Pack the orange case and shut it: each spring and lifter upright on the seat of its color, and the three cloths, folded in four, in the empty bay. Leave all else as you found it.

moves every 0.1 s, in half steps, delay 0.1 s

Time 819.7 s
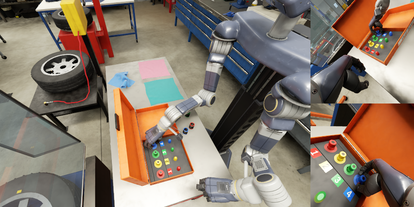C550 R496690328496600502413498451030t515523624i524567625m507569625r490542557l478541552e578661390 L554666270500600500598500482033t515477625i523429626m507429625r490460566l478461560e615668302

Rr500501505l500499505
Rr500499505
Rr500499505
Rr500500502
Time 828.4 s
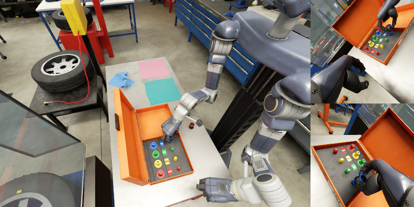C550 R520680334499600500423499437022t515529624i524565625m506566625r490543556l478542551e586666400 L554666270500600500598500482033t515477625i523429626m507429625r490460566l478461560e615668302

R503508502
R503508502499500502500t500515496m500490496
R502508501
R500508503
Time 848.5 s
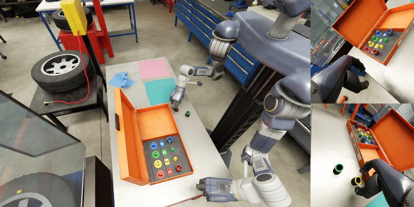C550 R537686396501600500448501414046t515516624i524577626m506577625r490540566l478539560e611663452 L554666270500600500598500481033t515477625i523429626m507429625r490460566l478461560e615667302

R500522500
R502524501
R502522501i500499500
R502516501
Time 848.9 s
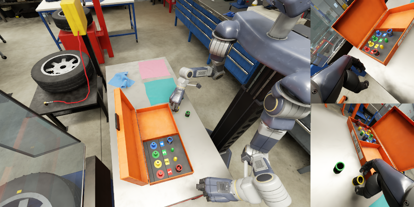C550 R537691396501600500448501414045t515517624i524577626m506577625r490540566l478539560e613662454 L554666270500600500598500482033t515477625i523429626m507429625r490460566l478461560e615667302

R502510501
hold
hold
hold
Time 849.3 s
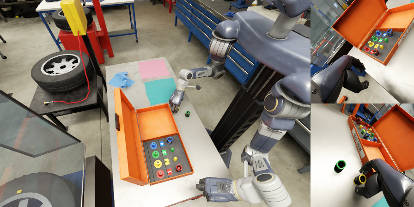C550 R537693396501600500448501414044t515517624i524576626m506576625r490540566l478539560e613661454 L554666270500600500598500482033t515477625i523429626m507429625r490460566l478461560e615667302

Rt500505500i500494500m500495500
hold
Ri500494500m500495500
Rt500504500i500494500m500495500
Rt500504500i500494500m500495500
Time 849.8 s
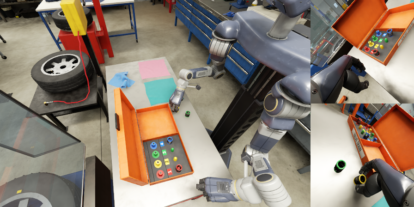C550 R537693396501600500448501414034t515522624i524570626m506571625r490540566l478539560e613661454 L554666270500600500598500482033t515477625i523429626m507429625r490460566l478461560e615667302

Rt500504500i500494500m500495500
Rt500504500i500494500m500495500
Rt500504500i500494500m500495500
Rt500499500i500499499m500495500
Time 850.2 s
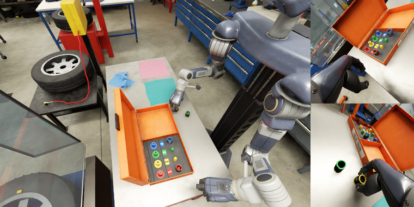C550 R537693396501600500448501414024t515525625i524563626m506565625r490540566l479539560e613661454 L554666270500600500598500482033t515477625i523429626m507429625r490460566l478461560e615667302

Rt500505499i499497499m500499499
Rt501512497i499495498m500497498r500500498l500500498
Rt501518495i499492498m500496497r500500497l501500497
Rt501513497i499493498m500496498
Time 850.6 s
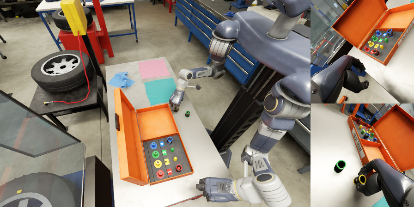C550 R537693396501600500448501414022t515526624i524562626m506564625r490540565l478539559e613661454 L554666270500600500598500482033t515477625i523429626m507429625r490460566l478461560e615667302

Rt501513497i499492498m500494498r500500497l501501497
Rr500500497
Rt502513497l501500498
Rr500500497l500500498
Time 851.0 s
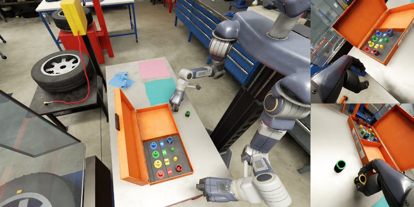C550 R537693396501600500448501414022t515526624i525562626m506564625r490540561l479540555e613661454 L554666270500600500598500482033t515477625i523429626m507429625r490460566l478461560e615667302

R503490500t502514497l500500498
R503470500m500494498r500501497l500500498
R502444501t502515496i498492497l500501498
R502424501i498491497
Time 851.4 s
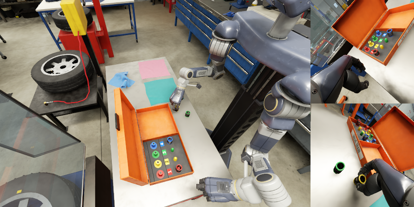C550 R537689395501600500448501415021t515527624i525562626m506564625r491540558l479540553e613662454 L554666270500600500598500482033t515477625i523429626m507429625r490460566l478461560e615667302

R500420490t502517495m500492497r499501498
R501428470500502500500i498490497l500501499
R496446446500504500500r499501499
R494472427500508500500t503517495r500502499l500501499
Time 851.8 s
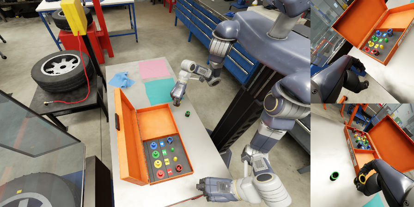C550 R537673391500600500447500415021t515527624i524562626m506564625r490541556l478541552e604668442 L554666270500600500598500482033t515477625i523429626m507429625r490460566l478461560e615667302

R491488417500508500500
R491494414500508500500
R491494414499510502500
R491494414499510502500
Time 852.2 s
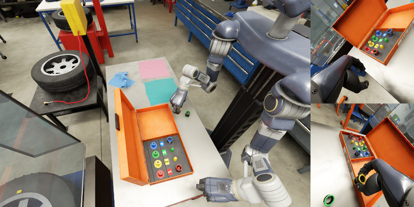C550 R534670373501600500442501419021t516527624i524562626m506564625r490543556l478542551e594671429 L554666270500600500598500482033t515477625i523429626m507429625r490460566l478461560e615667302

R491494414499508502500
R491496414499508502500e483494434
R491498414499510502500
R493498415499510502500
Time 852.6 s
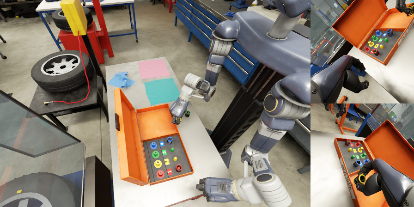C550 R532670353500600500436500423021t516527624i524562626m506564625r490543556l478542551e588670415 L554666270500600500598500482033t515477625i523429626m507429625r490460566l478461560e615668302

R491500417499510502500
R493502415499510502500
R493504415499512502500
R493504415499512502500
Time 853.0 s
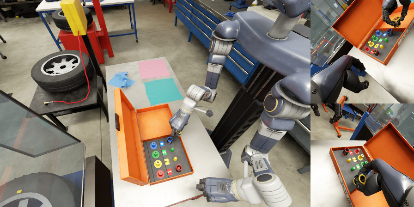C550 R530670334500600500430500428021t516527624i524562626m506564625r490543556l478542551e586667402 L554666270500600500598500482033t515477625i523429626m507429625r490460566l478461560e615668302

R494504417499510502500
R494502417498510503500
R494510427496510502500e500476454
R493524447497508500500e502484471
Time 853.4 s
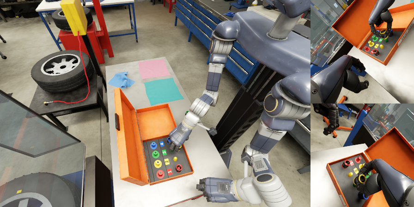C550 R528671315498600500425499434021t516527624i524562626m506564625r490543556l478542551e584662390 L554666270500600500598500482033t515477625i523429626m507429625r490460566l478461560e615668302

R495534468e500492490
R495532486
R498522499
R500510503
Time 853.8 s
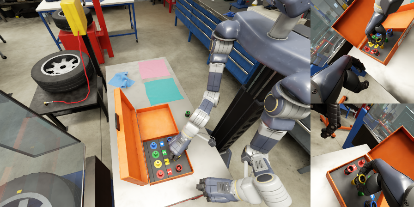C550 R527678308499600499423499436021t516527624i524562626m506564625r490543556l478542551e584659387 L554666270500600500598500482033t515477625i523429626m507429625r490460566l478461560e615667302

hold
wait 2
R500500503
R499504502
R496506502
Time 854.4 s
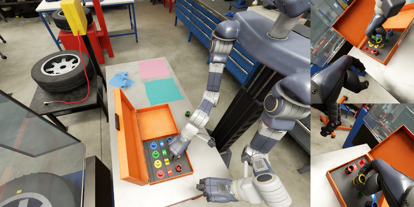C550 R526679308499600499423498436021t516527624i524562626m506564625r490543556l478542551e584660387 L554666270500600500598500482033t515477625i523429626m507429625r490460566l478461560e615667302

R496508502
R499508502
R502506501
R503506502
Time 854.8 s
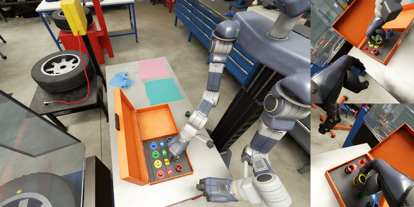C550 R525681308499600499423498436021t516527624i524562626m506564625r490543556l478542551e584660388 L554666270500600500598500482033t515477625i523429626m507429625r490460566l478461560e615667302

R503508502
R500508503
R500508503
R500510503
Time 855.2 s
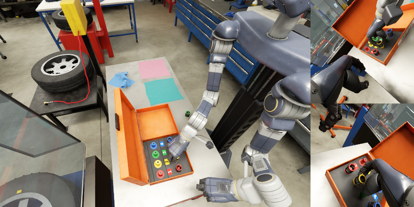C550 R526683308499600499423498436021t516527624i524562626m506564625r490543556l478542551e584660388 L554666270500600500598500482033t515477625i523429626m507429625r490460566l478461560e615667302

R503510502
R503508502
R502506501
R502504501t501517495
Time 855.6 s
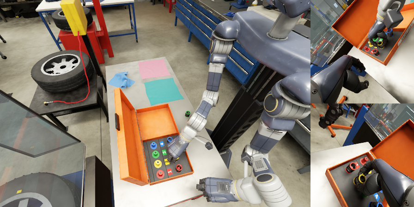C550 R526685308499600499423498436021t516527624i524562626m506564625r490543556l478542551e584661389 L554666270500600500598500482033t515477625i523429626m507429625r490460566l478461560e615667302

R500504503
R500504503
R500504503
R502504501
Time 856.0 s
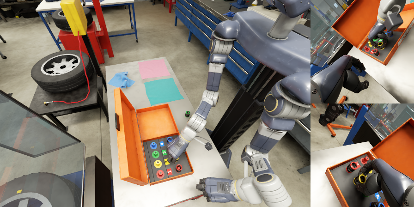C550 R525687308499600499423498436021t515527624i524562626m506564625r490543556l478542551e584661390 L554666270500600500598500482033t515477625i523429626m507429625r490460566l478461560e615667302

R503504502
R503506502
R502508504
R502508504
R502498501500500500500
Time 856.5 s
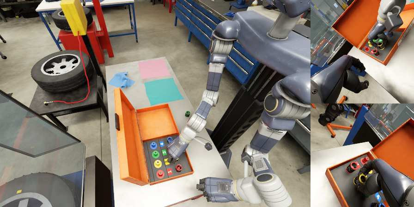C550 R525687308498600498423498436021t515527624i524562626m506564625r490543556l478542551e584661390 L554666270500600500598500482033t515477625i523429626m507429625r490460566l478461560e615667302

hold
R500500503
R502500504
hold
hold
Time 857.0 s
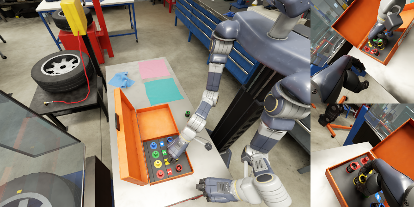C550 R525687308498600498423498436021t515527624i524562626m506564625r490543556l478542551e584661390 L554666270500600500598500481033t515477625i523429626m507429625r490460566l478461560e615667302

Rt502515496i498491497m500493497
Rt501507499i499496499m500497499
Rt500499500i500501500m500501500
Rt500498500i500502500m500502500
Rt500497500i500503500m500503500
Rt500497500i500504500m500504500
Rt500491500i500513500m500509500r500499502l500499501
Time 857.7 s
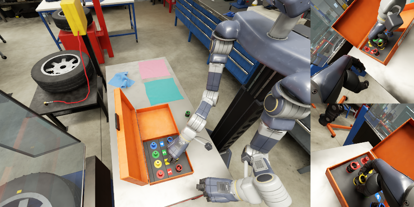C550 R525687308498600499423498436026t515524624i524564626m506566625r490543556l478542551e584661390 L554666270500600500598500482033t515477625i523429626m507429625r490460566l478461560e615667302

Rt500494500i500511500m500508500r500498506l501498505
Rr500499504l500498504
Rr500497505l501498504
Ri499500500r500498504l501498503
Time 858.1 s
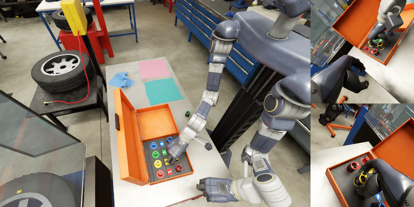C550 R525687308498600499423498436043t515518624i524576626m506575625r490541560l478540555e584661390 L554666270500600500598500482033t515477625i523429626m507429625r490460566l478461560e615667302

Rl501499503
Rr500500502
Rr500500502
Rl500500501
Rr500501502
R502482504l500501501
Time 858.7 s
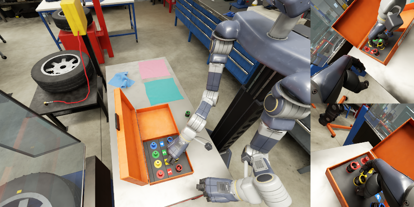C550 R525687308498600499423498436043t515517624i523576626m506576625r490539565l479538558e584661390 L554666270500600500598500482033t515477625i523429626m507429625r490460566l478461560e615667302

R502462504
R506444512
R512436530m500501500
R520452556501498498500
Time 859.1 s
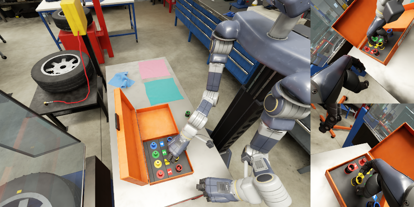C550 R526680309498600498423498436043t515517624i523576626m506576625r490540566l479539559e584661388 L554666270500600500598500482033t515477625i523429626m507429625r490460566l478461560e615667302

R528480578
R531496590503498500500
R533500591503496500500i500501500
R533500591
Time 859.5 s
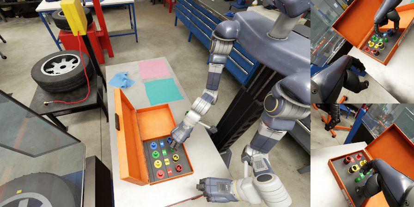C550 R531674324499600499424498435044t515517624i523576626m506576625r490540566l479539559e586665397 L554666270500600500598500481033t515477625i523429626m507429625r490460566l478461560e615667302

R533500591500498500500
R533500591501496498500
R533500591t500499500
R531500590501498498500
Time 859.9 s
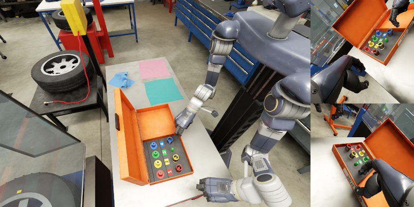C550 R538674343499600499426499433044t515517624i523577626m506576625r490540566l479539559e590670415 L554666270500600500598500481033t515477625i523429626m507429625r490460566l478461560e615667302

R531500590501498498500
R534500590501498498500
R534500590501496498500m500501500
R532504589e518470620
